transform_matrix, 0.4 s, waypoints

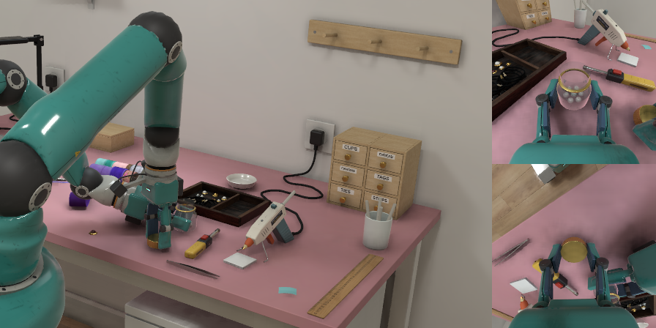R 520 -130 774, 0 0 -100, 45 89 0, 44. L 640 -118 771, 45 -84 -29, -88 -47 0, 52. Camera -641 -939 1413, 84 44 -31, 49 -87 7
right matrix: -0.893 0.450 -0.001 0.520 0.450 0.893 -0.001 -0.130 0.001 -0.001 -1.000 0.774; gripper: 0.044
left matrix: 0.139 -0.882 0.450 0.640 -0.256 -0.471 -0.844 -0.118 0.957 0.003 -0.291 0.771; gripper: 0.052

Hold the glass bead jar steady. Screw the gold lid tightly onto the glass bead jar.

right matrix: -0.893 0.450 -0.001 0.533 0.450 0.893 0.000 -0.129 0.001 0.000 -1.000 0.844; gripper: 0.035
left matrix: 0.138 -0.882 0.450 0.640 -0.257 -0.471 -0.844 -0.118 0.956 0.001 -0.292 0.771; gripper: 0.042
